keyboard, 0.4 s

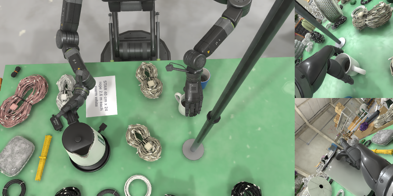R -283 1048 339, 44 -10 -89, -90 -8 -43, 0, tips 65 95 80, 22 37 65, 5 36 56, -12 34 53, -28 42 66. L 173 1171 485, 0 100 0, -3 0 100, 96, tips 15 12 123, 21 -106 124, 4 -106 125, -13 -107 122, -28 -105 102. Camera 1250, 0 92 40, 100 1 0

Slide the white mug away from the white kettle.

R> f3 k1 l1 ring 0 1 -1 little 0 -1 -1 L> f1
